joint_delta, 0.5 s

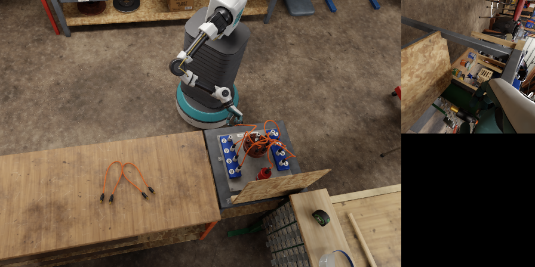R joints -28 61 112 -12 -37 -1, 420 -507 795, 40 -77 -49, 79 56 -25, 16, tips 17 25 106, 17 69 108, 7 43 74, -10 40 66, -21 39 59. Torso joints 272. Base. Camera 580 -1421 2387, -17 43 -89, 84 54 10

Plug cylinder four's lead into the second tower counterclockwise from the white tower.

R534465493536480428501t500500500i500501500m500500500r500500499l500500500 B500500500
